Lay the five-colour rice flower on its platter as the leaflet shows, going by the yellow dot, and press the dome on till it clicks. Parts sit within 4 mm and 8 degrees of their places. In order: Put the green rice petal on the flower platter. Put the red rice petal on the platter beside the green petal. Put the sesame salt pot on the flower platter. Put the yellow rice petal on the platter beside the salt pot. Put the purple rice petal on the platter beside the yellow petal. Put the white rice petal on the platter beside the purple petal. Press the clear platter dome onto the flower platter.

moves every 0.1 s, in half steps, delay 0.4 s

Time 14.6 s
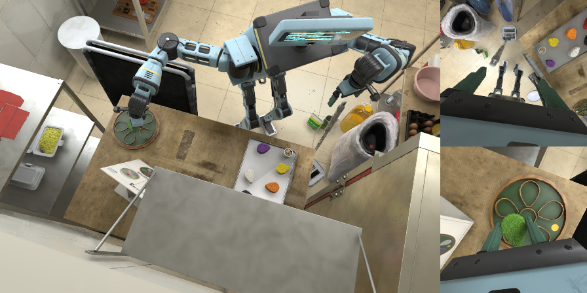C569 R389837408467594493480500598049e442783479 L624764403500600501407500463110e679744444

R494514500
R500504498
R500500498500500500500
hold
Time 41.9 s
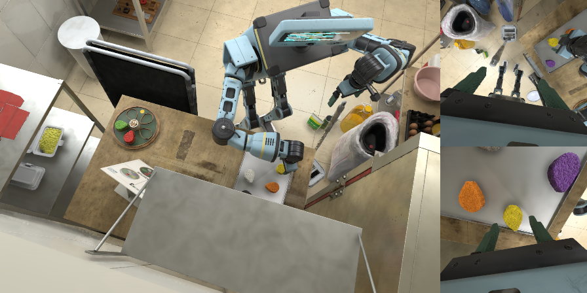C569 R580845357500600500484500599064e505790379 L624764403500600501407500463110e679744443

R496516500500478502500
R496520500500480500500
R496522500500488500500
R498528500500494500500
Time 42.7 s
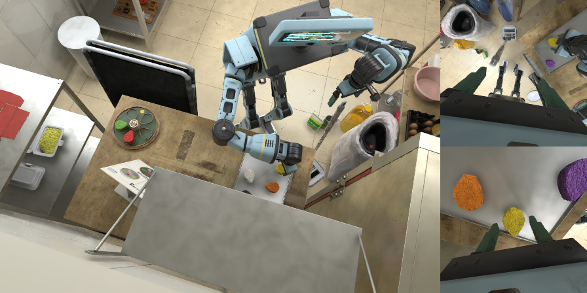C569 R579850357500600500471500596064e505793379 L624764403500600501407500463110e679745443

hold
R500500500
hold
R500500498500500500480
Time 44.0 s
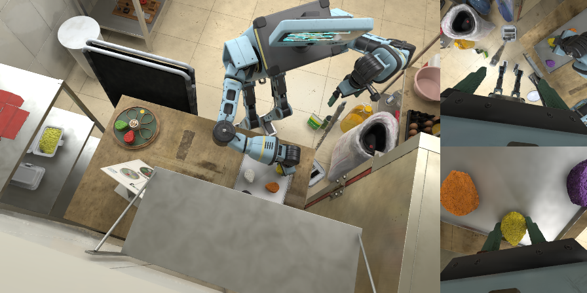C569 R579856357500600500471500596048e505795379 L624764403500600501407500463110e679745443

R388458532502464500500e391482544
R372482537502458500500
R368494536502454500500
R368498538502448500500
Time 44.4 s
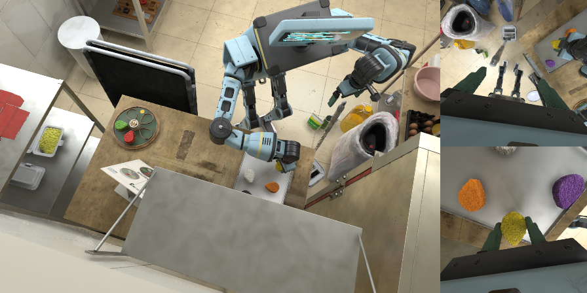C569 R572841359500600500462500592048e495787381 L624764403500600501407500463110e679744444

R370500539502446502500
R370500539500442502500
R370498539502440500500
R370498539502438500500
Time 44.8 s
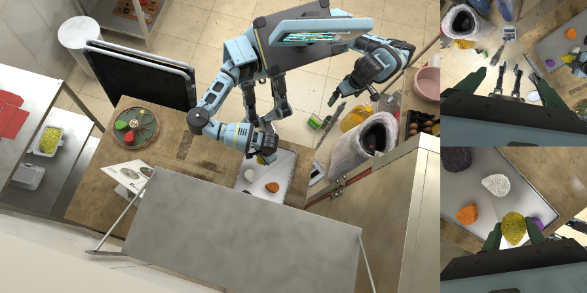C569 R545837366500600500434500575048e470786396 L624764403500600501407500463110e679744443

R370498537502436500500
R370498537500434500500
R370498537500436500500e461496624
R372500537502436502500e473500615
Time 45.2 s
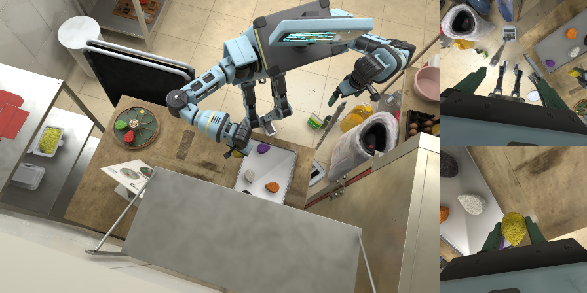C569 R517837374500600500409500541048e450785420 L624764403500600501407500463110e679744443

R370500537502434500500e484498609
R370500539502436500500e492498600
R370498537500438500500e499498586
R370498537500440500500e504500572
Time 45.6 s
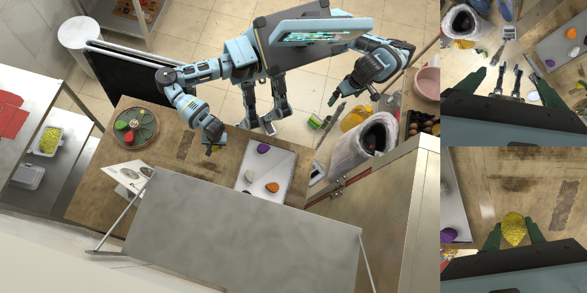C569 R489837381500600500400500495048e441784446 L624764403500600501407500463110e679744444

R370498539502442502500e505500560
R370498539502446502500e505500548
R370498537500448500500e504498534
R370502537502454500500e505498524
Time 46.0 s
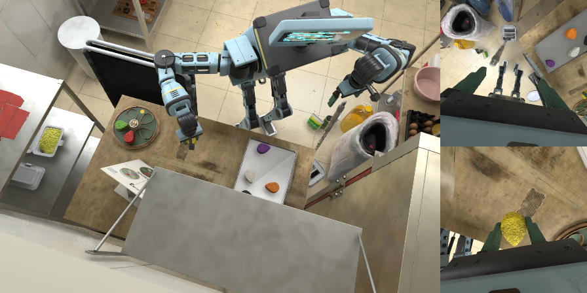C569 R460837389501600500413500450048e440783465 L624764403500600501407500463110e679745443

R374506535500460502500e502500508
R390516532500468502500e500506500
R412524525500476500500e498506494
R447528515502484500500
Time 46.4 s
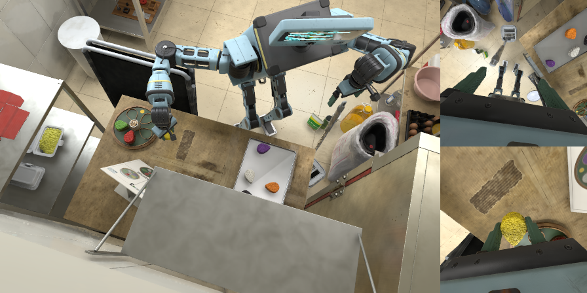C569 R432837396501600500438500421048e441783473 L624764403500600501407500463110e679744444

R476526505500492502500
R494516498500496502500
R500504498
hold
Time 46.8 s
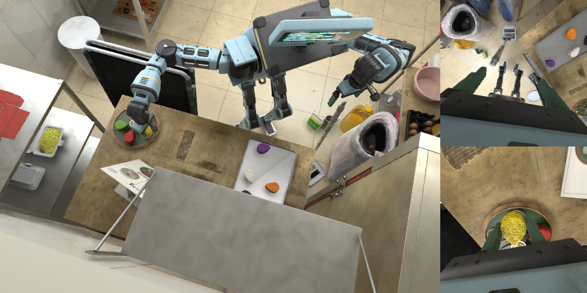C569 R410841403501600500456500410048e441784473 L623764403500600501407500463110e679744444

hold
R500522502500502500500
R502542504
R502542504500502500500
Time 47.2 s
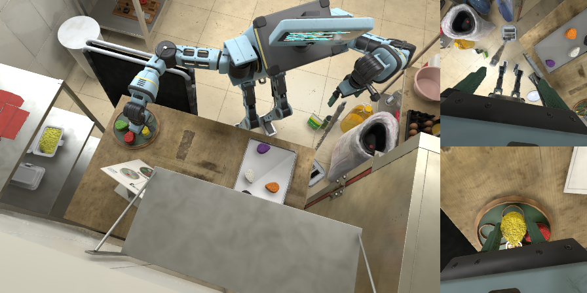C569 R409844403500600500459500409048e441785473 L624764403500600501407500463110e679744444

R500530502e500512500
R500522500e500512498
R500516500e500506498
R500512500e500504500
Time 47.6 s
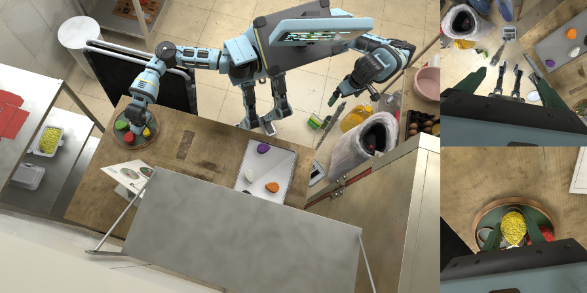C569 R409850403500600500458500409048e441786473 L624764403500600501407500463110e679744444

R500508500
hold
hold
hold
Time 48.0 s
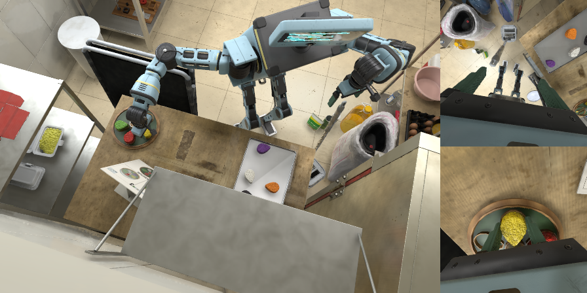C569 R409854403500600500457500410048e441788472 L624764403500600501407500463110e679744443

hold
R500504500500500500516
hold
hold
hold
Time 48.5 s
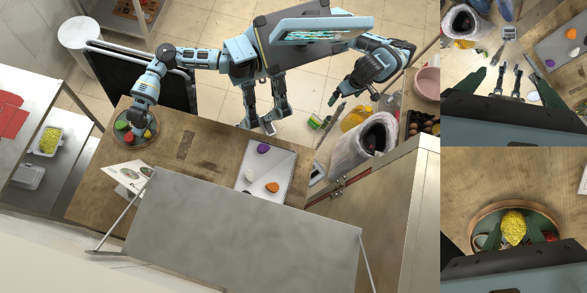C569 R409855403500600500457500410048e441788472 L624764403500600501407500463110e679744444

R500490500
R500472502
R514448497
R539426490500496500500e503484514
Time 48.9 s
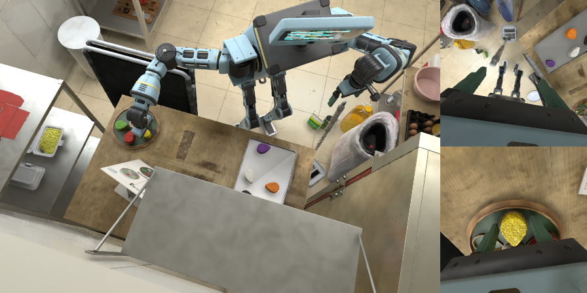C569 R409855403500600500457500410064e441788472 L624764403500600501407500463110e679744444

R573430482500492500500e503486514
R606454476500492500500e502492508
R626478471500490500500e500494500
R634494470500488498500e499498490
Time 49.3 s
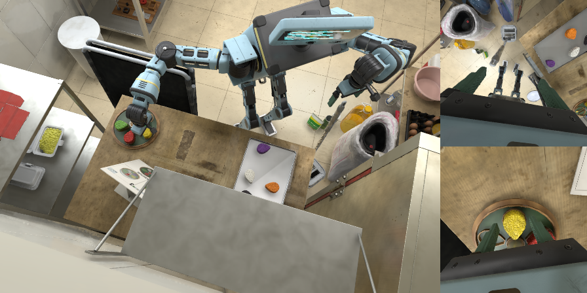C569 R412845402500600500458500409064e441785474 L624764403500600501407500463110e679744444

R636500470500486498500e496502474
R636502470500486498500e494500464
R636502472500484498500e493500452
R638502474500484498500e493504440
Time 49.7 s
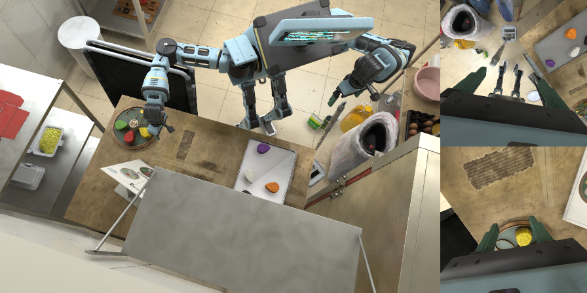C569 R437838397499600500465499406064e442783475 L624764403500600501407500463110e679745443

R638500474500484498500e494502428
R638502478500482498500e501504408
R635500480500482498500e506502400
R635500482500484498500e515504387
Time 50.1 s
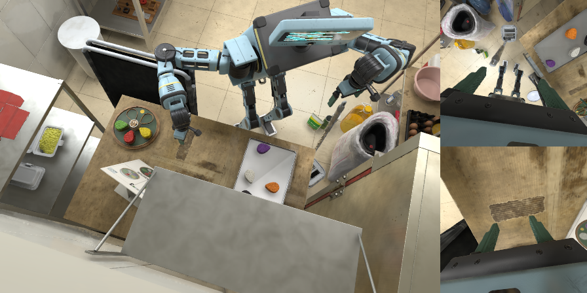C569 R466838392499600500476499403064e440784465 L624764403500600501407500463110e679744444

R637502484500484498500
R635500484500484498500
R637502486500486498500
R635500488500486498500
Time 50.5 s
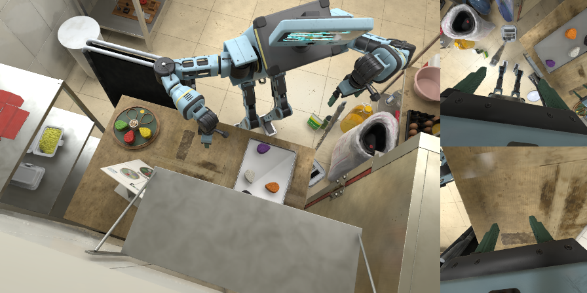C569 R496839388499600500489500401064e442784443 L624764403500600501407500463110e679744443

R635502488500486498500
R635504488500488500500e595502377
R625512489500490500500
R605522490498492500500
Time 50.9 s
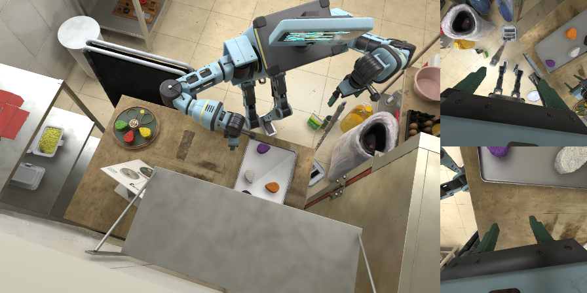C569 R525839386500600500500500400064e454785415 L624764403500600501407500463110e679744443

R572530494
R538530498500498498500
R514520499
R504510500
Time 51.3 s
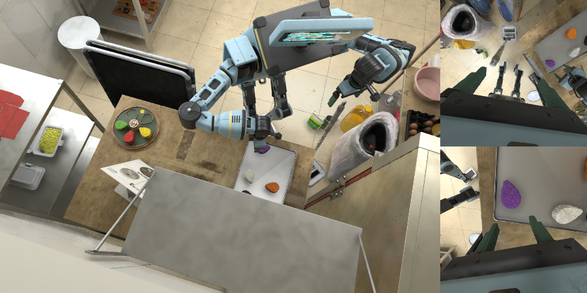C569 R551841384499600500507500400064e475787392 L624764403500600501407500463110e679744443

hold
R500500500
hold
R498508500500498500500
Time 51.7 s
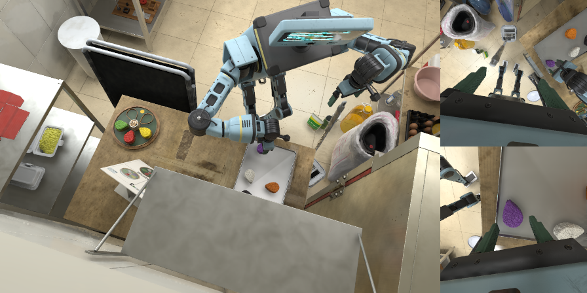C569 R557846383500600500508500400064e480789389 L624764403500600501407500463110e679744443

R498524502498494498500
R498536502
R498538502500498500500
R498532502
R500526502
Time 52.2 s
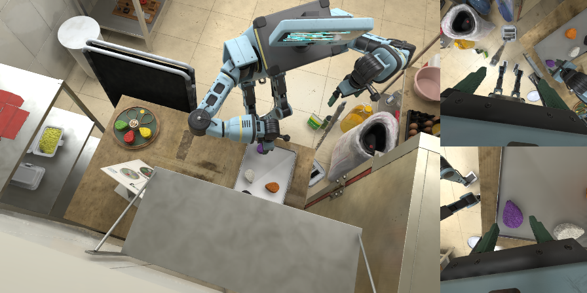C569 R557847384500600500509500400064e479790389 L624764403500600501407500463110e679744444

R500518500
hold
hold
hold
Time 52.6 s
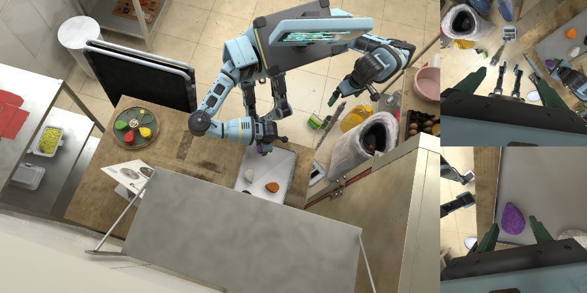C569 R556854384500600500511500401064e479793390 L624764403500600501407500463110e679744443

R500500500500500500480
hold
hold
hold
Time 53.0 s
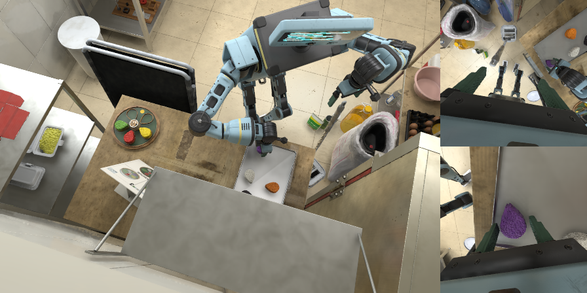C569 R556856384500600500511500401064e479794390 L624764403500600501407500463110e679744444

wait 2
R500490500
R500474500e496482500
R490448501500506500500e488470505
R470422500500516500500
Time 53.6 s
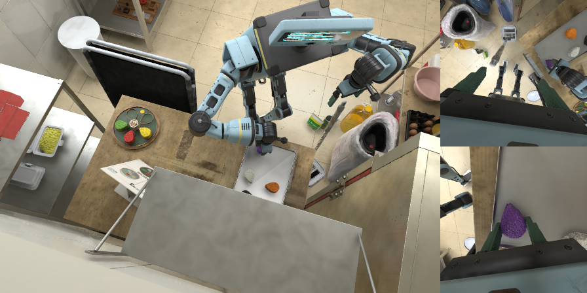C569 R556856384500600500511500401049e479794390 L624764403500600501407500463110e679744444

R440422503500528500500
R404444504500538500500
R380470505500546500500
R373488507502552500500
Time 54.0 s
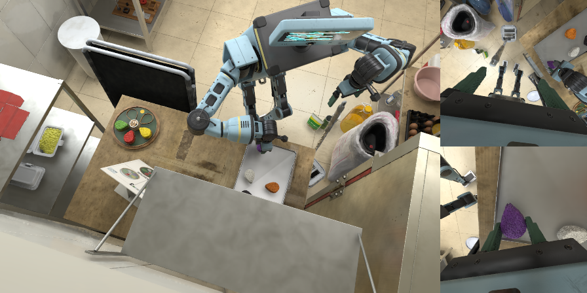C569 R553846384500600499506499400049e476789391 L624764403500600501407500463110e679744443

R373498509502556502500
R375500507500560502500
R379498509500562502500
R383500511500562502500e457498612
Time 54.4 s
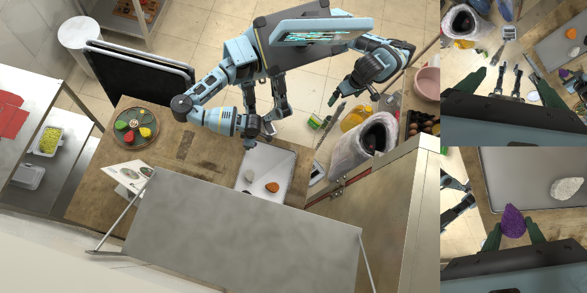C569 R530838385501600500473500404049e456785410 L623764403500600501407500463110e679744443

R387500516500562502500e468502610
R389500520500562500500e478504607
R393500522500562500500
R394500526500564502500
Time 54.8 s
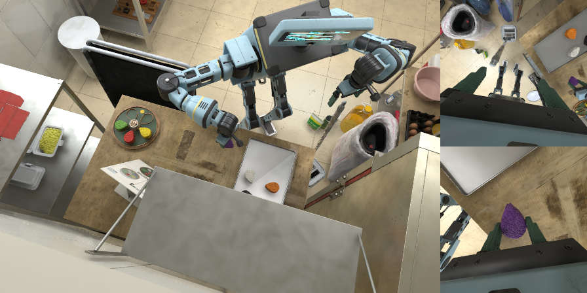C569 R504838386500600500433500425049e444784435 L624764403500600501407500463110e679744443

R396500530500564502500
R398498534500562502500
R398498540500562502500e507500581
R395500544500562502500e512504575
